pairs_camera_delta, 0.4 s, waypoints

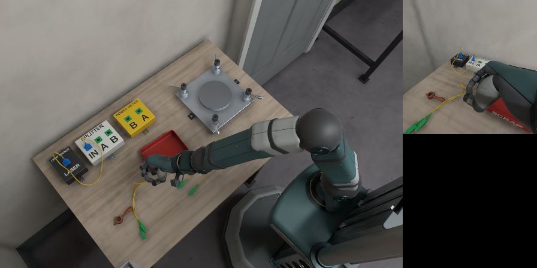R -177 154 1111, -46 71 53, -71 -65 26, 0, tips 17 41 107, 19 51 109, 7 45 63. Base. Camera 1199, 6 -42 -91

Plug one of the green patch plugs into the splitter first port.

position x=-45 y=-12 z=+64 rotation rx=-0.2 ry=+1.0 rz=+2.8 thumb thumb_x=+5 thumb_y=+26 thumb_z=-22 index index_x=+6 index_y=-23 index_z=-22 middle middle_x=+0 middle_y=+0 middle_z=+1 | base forward=+0 left=+0 turn_left=+0.0
